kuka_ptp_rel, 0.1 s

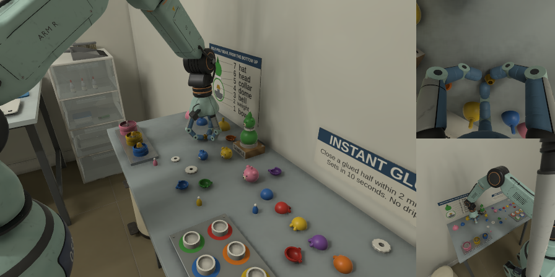R joints -25 42 87 -12 44 -72, 489 222 807, 1 -8 -100, -26 96 -8, 18, tips 0 -15 131, 16 7 132, -16 8 132. Torso joints 239. Base. Camera 145 -501 1239, 38 79 -47, 89 -45 -4

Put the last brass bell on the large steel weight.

PTP_REL {A1 -0.12, A2 -0.50, A3 0.21, A4 0.04, A5 0.30, A6 0.04}
GRIP(3.5)
